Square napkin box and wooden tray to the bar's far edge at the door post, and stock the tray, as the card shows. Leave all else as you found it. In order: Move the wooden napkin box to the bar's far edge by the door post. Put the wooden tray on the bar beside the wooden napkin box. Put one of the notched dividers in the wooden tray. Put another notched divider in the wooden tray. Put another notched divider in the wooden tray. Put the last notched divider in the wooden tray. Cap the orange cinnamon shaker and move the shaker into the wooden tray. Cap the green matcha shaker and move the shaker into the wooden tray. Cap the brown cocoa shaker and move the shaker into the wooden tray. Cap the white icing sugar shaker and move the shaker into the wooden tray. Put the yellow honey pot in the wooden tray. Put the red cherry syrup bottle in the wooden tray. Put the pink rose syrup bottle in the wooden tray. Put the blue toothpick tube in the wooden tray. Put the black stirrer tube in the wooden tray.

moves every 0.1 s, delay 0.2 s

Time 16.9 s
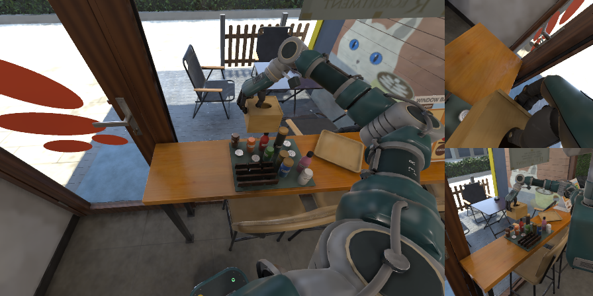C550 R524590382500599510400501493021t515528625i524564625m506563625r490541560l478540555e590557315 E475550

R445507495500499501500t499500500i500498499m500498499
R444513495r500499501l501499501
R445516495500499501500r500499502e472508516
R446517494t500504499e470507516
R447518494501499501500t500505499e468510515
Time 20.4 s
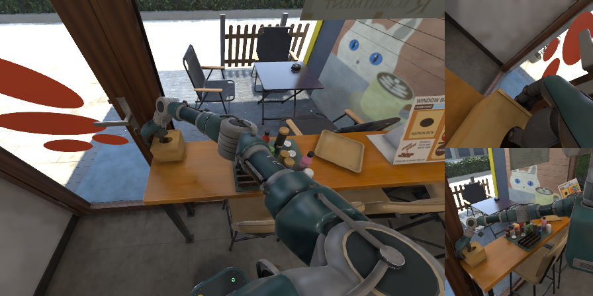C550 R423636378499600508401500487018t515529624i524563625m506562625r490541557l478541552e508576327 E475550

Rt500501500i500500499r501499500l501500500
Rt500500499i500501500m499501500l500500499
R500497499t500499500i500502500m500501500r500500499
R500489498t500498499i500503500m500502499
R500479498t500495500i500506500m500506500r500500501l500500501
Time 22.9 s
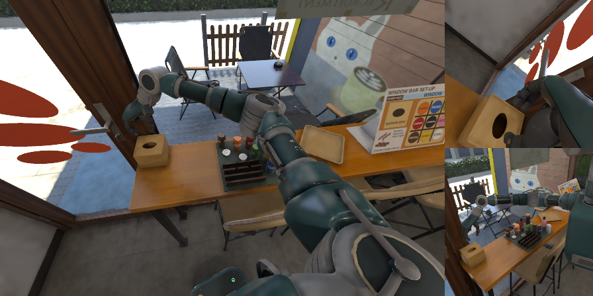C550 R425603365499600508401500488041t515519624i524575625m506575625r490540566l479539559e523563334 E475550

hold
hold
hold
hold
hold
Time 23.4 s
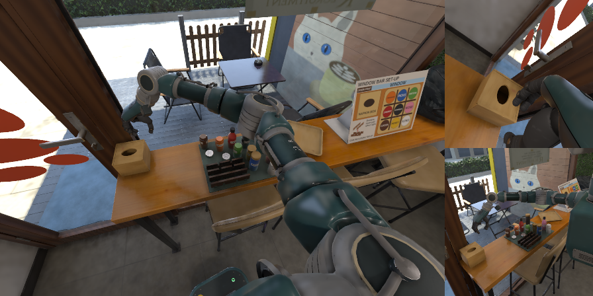C550 R423603365499600508401500487041t515519624i524575625m506575625r490540566l479539559e522563334 E475550

hold
hold
hold
R501494498501504501500t500504500i500496500m500496500
R506488498502508502500t500509500i500490500m500495500
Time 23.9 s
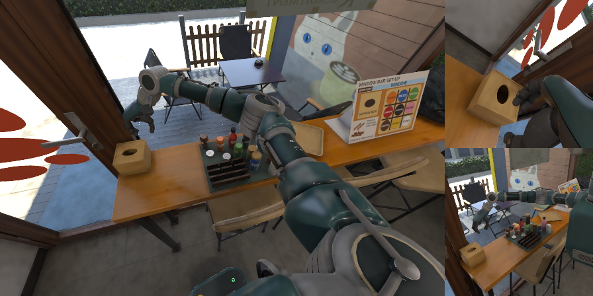C550 R424603365499600508401500488041t515519624i524575625m506575625r490540566l479539559e522563334 E475550

R516485499502513503500t500504500i500495500m500495500
R526486500502516503500t500503500i500495500m500495500
R539490501503517503500t500503500i500497500m500495500
R549495501503517503500
R555501501502516503500t500502500e557499493
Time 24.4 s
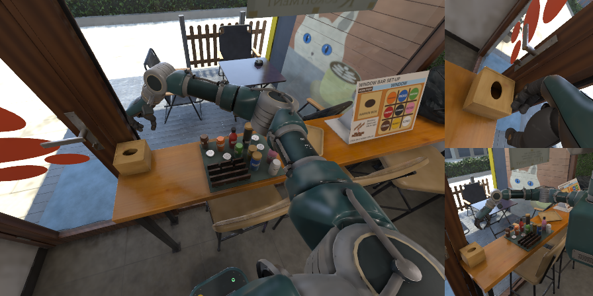C550 R430598365497599511400497505029t515525624i524568625m506569625r490540566l479539559e533561335 E475550

R556504502502514502500t501511497i499494498m500494498r500501498l500501499
R555507502502513502500t500501500i500499500m500499500r500501500l500501500
R555508502502513502500t500508498i499496499m500496498r500500498l500501499
R555508502502515503500t499495502i500503501m500503501r500500501l501500501
R555508503502516503500
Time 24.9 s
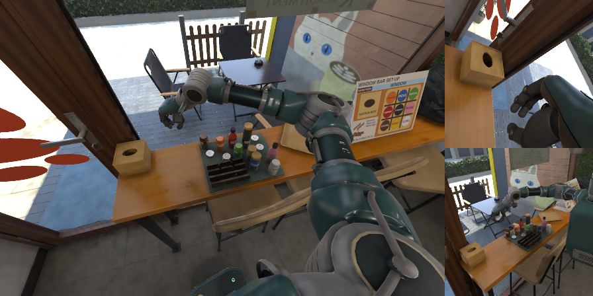C550 R457599368496598517406491531014t516533623i523562624m506563624r490540565l478539559e561561331 E475550

R555509502502516502500
R555509503503516502500t500498500
R555509502503516503500
R555509502502516503500
R555509502502516502500
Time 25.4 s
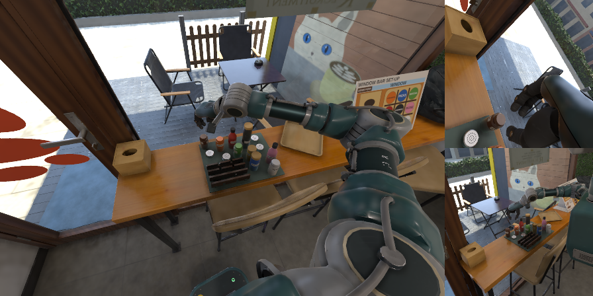C550 R486604371496597523419484556022t515528625i523565625m506565625r490540566l479539559e586562318 E475550

R555509503503516502500
R555509503503516503500
R555509503502516503500
R555509503502516503500
R554509503503516502500
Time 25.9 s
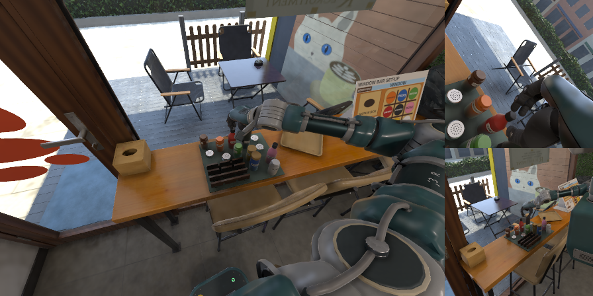C550 R515608373498596528439476576022t515528624i523565625m506565625r490540566l479539559e603556302 E475550

R554509502503517502500
R555509502503517503500
R555508503503516503500e511487477
R555509503502516503500e508491480
R554510504502516503500e506493484
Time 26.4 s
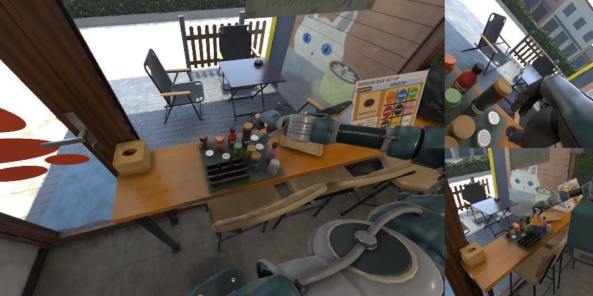C550 R544613376501594533465469589022t515528624i523565625m506565625r490540566l479539559e611547288 E475550

R554513503502515502500e505493486
R553516503503515502500
R551520502503517502500
R544525502503518503500
R537530502503518503500
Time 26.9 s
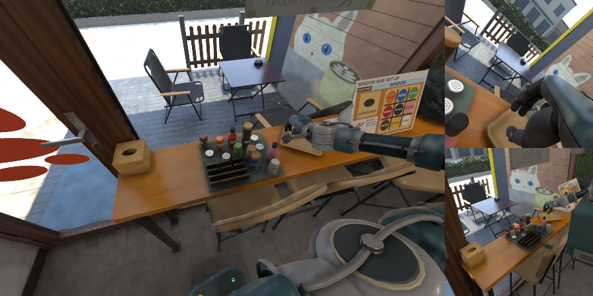C550 R572619379506593536493464593022t515528624i523565625m506565625r490540566l479539559e614543280 E475550

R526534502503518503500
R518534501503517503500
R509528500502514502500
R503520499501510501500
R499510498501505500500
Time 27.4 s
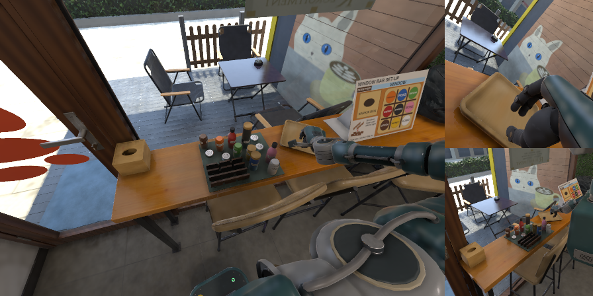C550 R590635381511591539524460588022t515528624i523565625m506565625r490540566l479539559e612548285 E475550

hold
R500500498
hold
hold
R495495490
